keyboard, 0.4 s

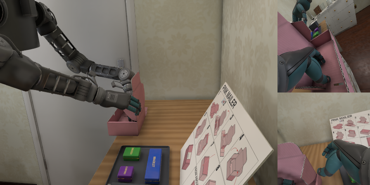R -55 310 848, 36 68 64, 90 -7 -43, 46, tips 15 16 124, 21 78 125, 4 77 125, -13 78 121. L -73 445 1062, 5 100 0, -11 0 99, 50, tips 15 -15 125, 21 -80 125, 4 -80 125, -12 -80 122. Base. Camera 1283, -2 28 96, 100 7 0

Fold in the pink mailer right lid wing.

R> d1 s3 e1 L> x15
